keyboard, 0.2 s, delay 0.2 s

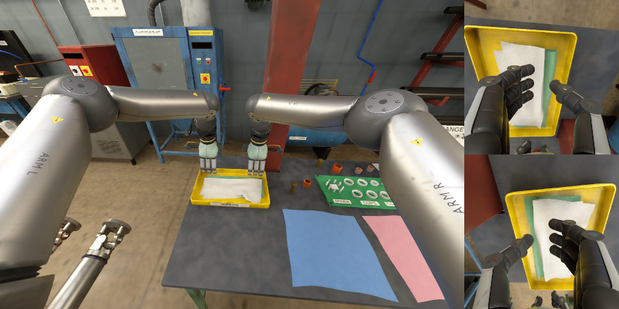R 99 468 505, -1 100 5, -7 5 -100, 23, tips 0 -21 145, 23 19 147, 0 19 146, -23 19 147. L -95 470 520, 0 100 5, 8 -5 100, 22, tips 0 21 145, 23 -19 146, 0 -19 147, -23 -19 147. Base. Head 6 37. Camera 561, 0 61 79, 100 0 0

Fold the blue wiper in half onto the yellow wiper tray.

R> r6 s11 k1 x1 L> a1 r6 s12 k1
